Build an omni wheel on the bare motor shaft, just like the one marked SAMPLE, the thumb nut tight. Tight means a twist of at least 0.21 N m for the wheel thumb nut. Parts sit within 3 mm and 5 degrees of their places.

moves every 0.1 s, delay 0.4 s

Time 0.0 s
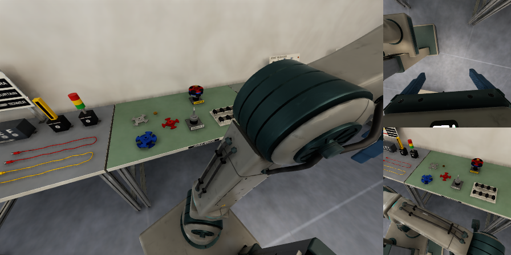C543 R611567302499600500580501560110e528522280

hold
B502500495
B509500483
B518499466
R499500501 B526499449
B532498438
R500500499 B536498431
B538497428
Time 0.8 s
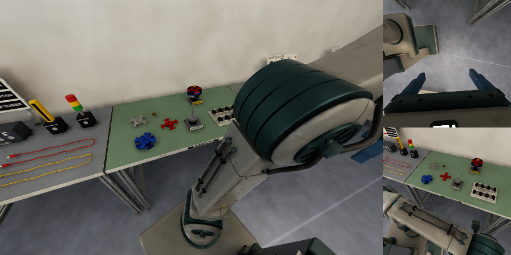C543 R611567302499600500580501560110e528522280

B537498431
B533498438
B527499450
B519499464
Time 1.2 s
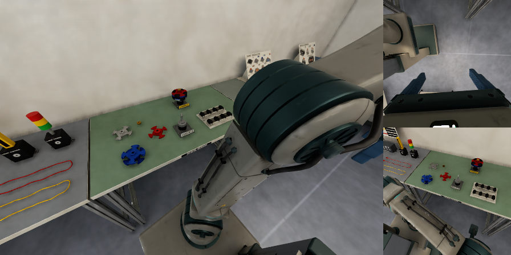C543 R611567301499600500580501560110e529522279

R501500500 B510500482
R501500500 B508500499
B518500514
R499500502 B533500526
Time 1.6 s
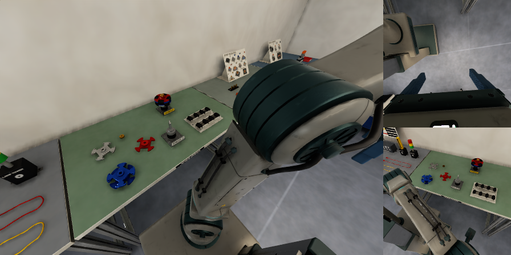C543 R611567301499600500580501560110e529522279

B543501533
B543501532
R500500499 B532501524
B515500510
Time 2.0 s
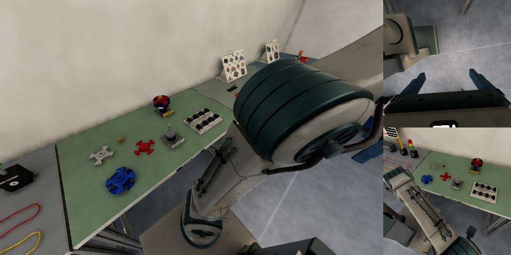C543 R611567302499600500580501560110e529523279

hold
hold
hold
hold
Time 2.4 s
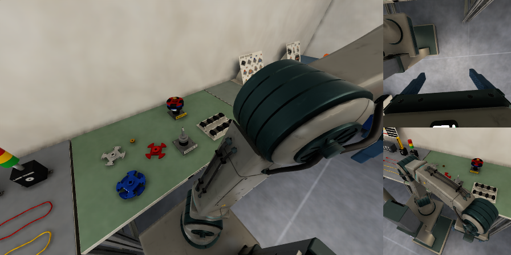C543 R611567302500600499580501560110e529523279

hold
hold
hold
R496502506500502500500
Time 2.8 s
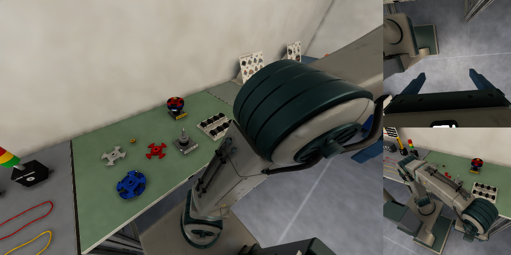C543 R611567302499600500580501560110e528523280

R492504514500504499500
R486507527500506499500
R480511537500507500500
R475514545501508500500
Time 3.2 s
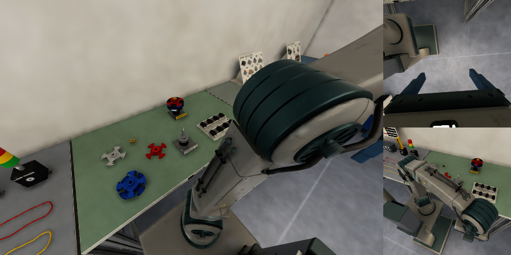C543 R611567302499600500580501560110e528523280

R472514548501508500474
R469514548500508500500
R468515547500508500500
R467516547500508500500
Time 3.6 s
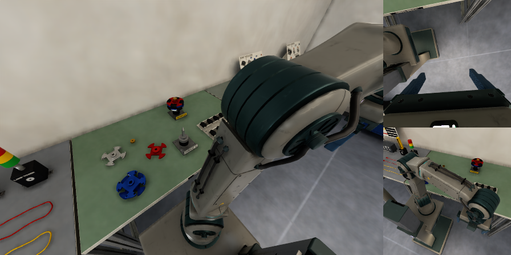C543 R605571314500600500585500553110e524522282

R466515545501508501500
R465516544501509501500
R463516543501509500500
R459516540500508500500
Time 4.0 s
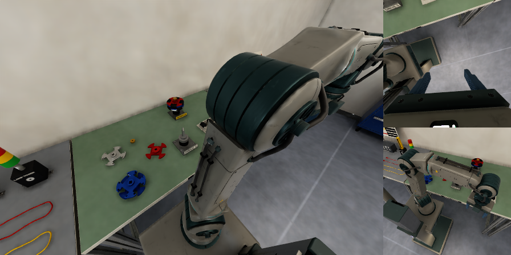C543 R592577334500600500591500542084e520521284

R458515537500508500500
R456516534501508501500
R453516532501508501500
R451516529500508501500
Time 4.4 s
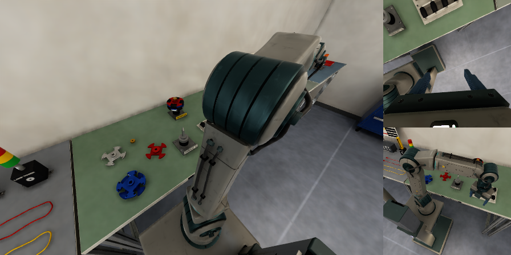C543 R577584352500600500595500530084e518521286

R450516526500508500500
R448516523501509500500
R446516519501509501500e500500504
R446516516500508501500
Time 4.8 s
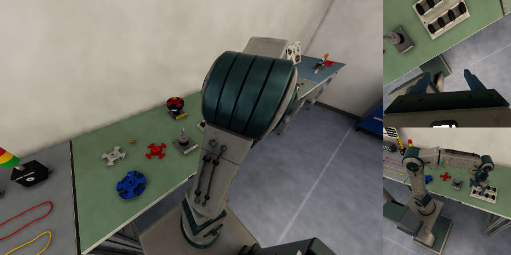C543 R558591366500600500598500519084e518521288

R447516513500508501500
R443516510500508501500
R443516507501509500500
R444516504500508500500
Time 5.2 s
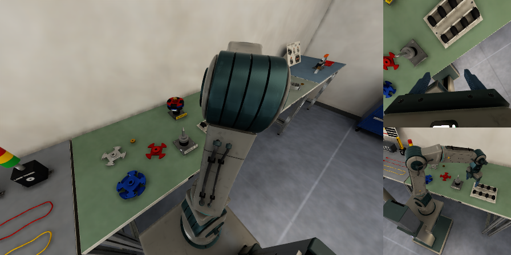C543 R536598375500600500600500506084e517522291

R444516502500508501500
R443516498500508501500
R444516493500509501500
R445516489500509501500e498502509
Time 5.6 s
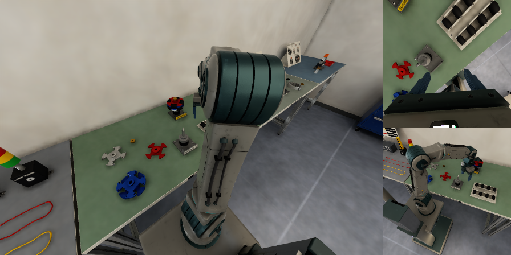C543 R513605378501600500600499494084e517522294

R446516486500508501500e498503510
R446516484500508500500e496503512
R445516483500508500500e494504516
R445516484500508501500e494505521
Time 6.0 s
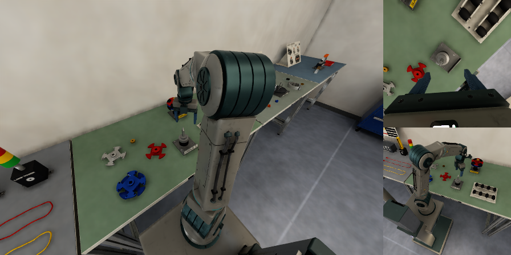C543 R490612377500600500598500482084e516523298

R446516485500509501500e492507526
R445516487500509501500
R444517489500508501500
R444517490500508501500
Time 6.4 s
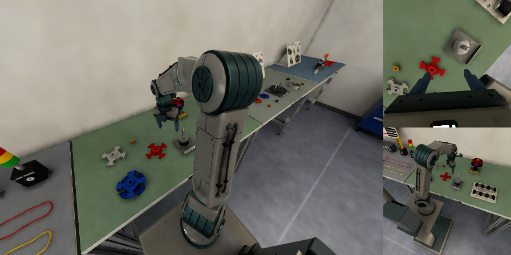C543 R467618370501600500596499471084e514524304

R445518490500509500500
R445517490500509500500e469518529
R445517490500508501500e467520527
R445517491500508501500e464521523
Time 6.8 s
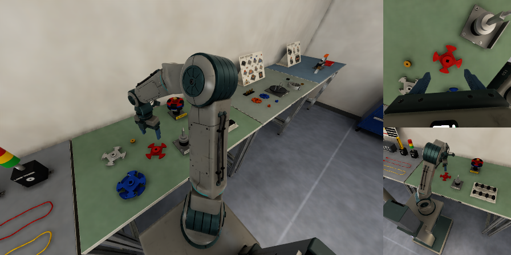C543 R444625365500600500591500459084e509528316

R445517490500508501500e459522518
R445517490500508500500e457523515
R446517491500508500500e457525512
R450518492500508501500e459525508
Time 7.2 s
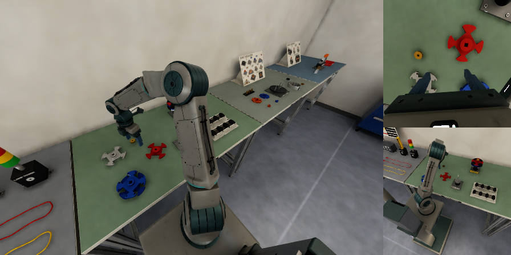C543 R421632361500600500586500448084e496536328

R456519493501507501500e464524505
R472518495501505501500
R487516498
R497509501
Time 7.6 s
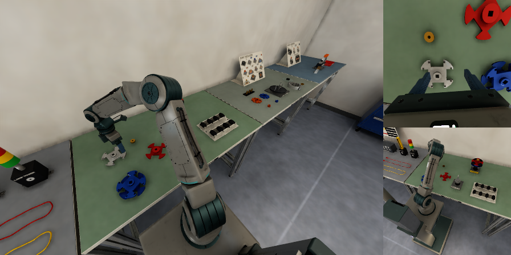C543 R399640357501600499579499439084e478546335

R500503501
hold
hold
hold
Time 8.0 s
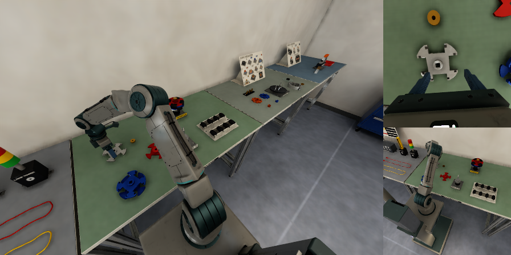C543 R388647355500600500575500434084e467553337

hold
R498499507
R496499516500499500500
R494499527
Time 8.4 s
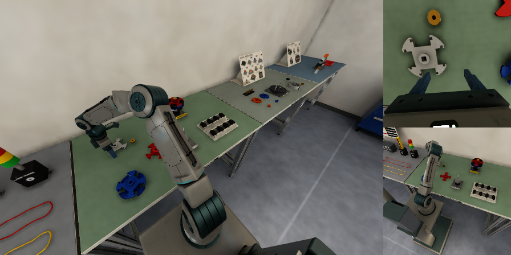C543 R388647355500600500575500434084e467554337

R492500533500499500500
R493504527
R496508516500499500500
R499506506
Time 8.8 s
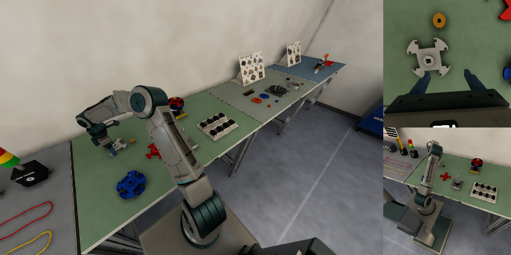C543 R387647360500600500576500435084e466555338

hold
hold
hold
hold
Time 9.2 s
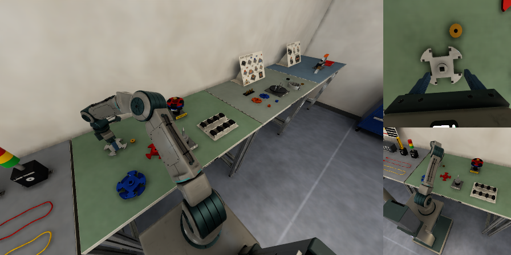C543 R385649369500600500577500436084e464561342

R498502505
R496505510
R496512509
R498517505500501500500
R499517502e497510506
R500515501
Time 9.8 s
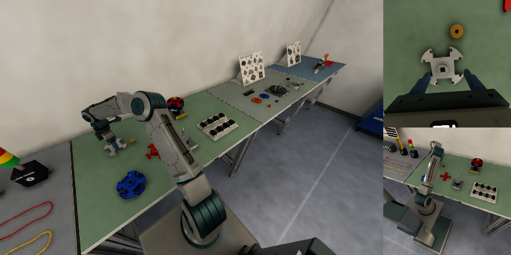C543 R385649370500600500577500436084e463562342

R501508500
R501503499
hold
R500500500500500500470
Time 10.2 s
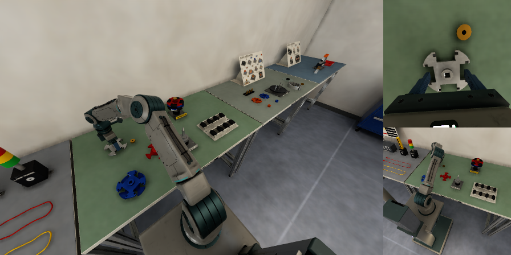C543 R383655373500600500576500435084e461567344

hold
hold
hold
hold
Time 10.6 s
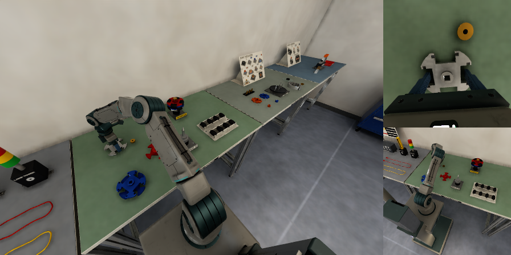C543 R384657373500600500576500435084e461567345

hold
R501493501
R504486501
R515478501500501500500
R529474502
R542474503500502500500
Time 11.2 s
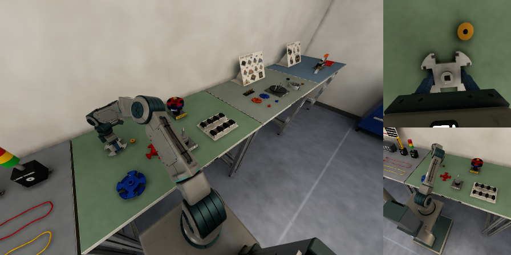C543 R384657372500600500576500435066e461567345

R549477504500503500500e541469495
R552479504500504500500
R553480504500504500500
R553480503499503499500
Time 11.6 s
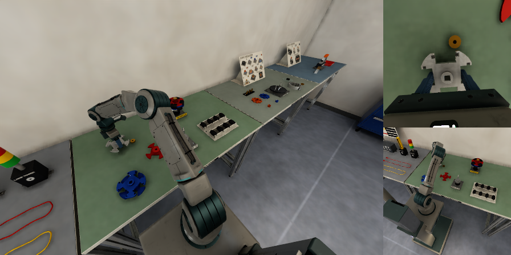C543 R392648373500600500575500434066e467561344

R552480503499503499500
R552479504500503500500e536477482
R553479504500503500500
R553480504500503500500
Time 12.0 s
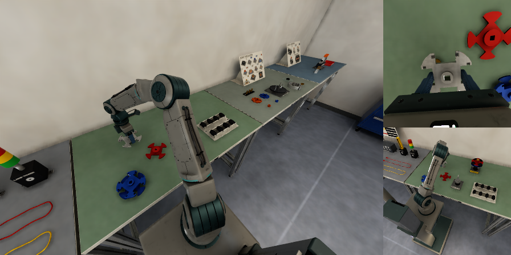C543 R413640375499600501572501430066e484547340

R552480504500504499500
R552479504500504499500
R552479504499503500500
R553480504499503500500
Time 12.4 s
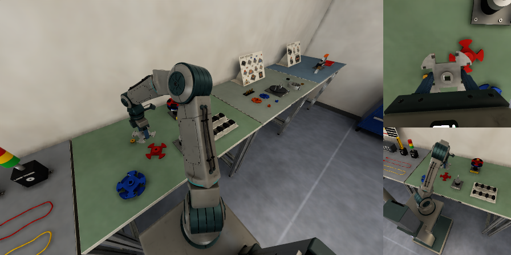C543 R435632376499600500569501427066e499537331

R553482504500503499500e516489472
R554484504500503499500e514490474
R553486504500503500500e510492476
R550491504500503500500
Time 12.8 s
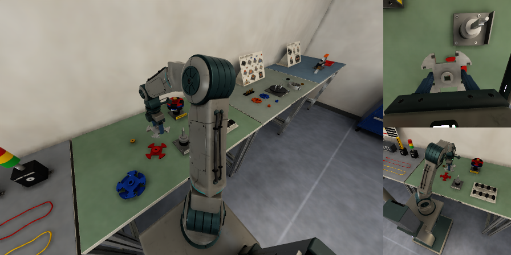C543 R457624378499600500565500424066e509530319

R544497503500503499500
R529504502500502499500
R514509501
R503508500
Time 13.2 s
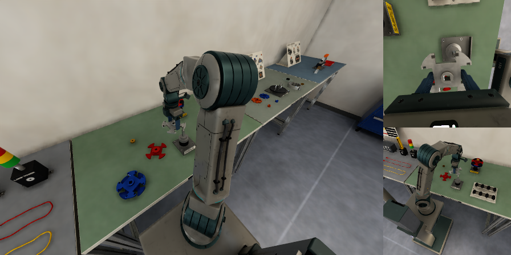C543 R479618379499600500562500421066e515525308

hold
R500499500
hold
hold
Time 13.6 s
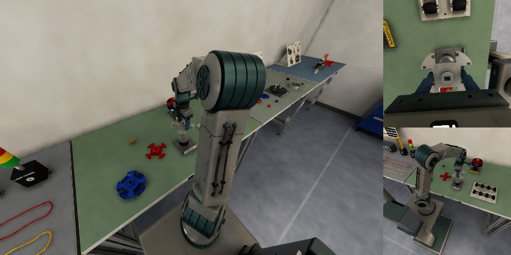C543 R489620380500600500560500420066e516525305

R498500500
R497502500
R497505499
R499508499
R499511500
R500514500
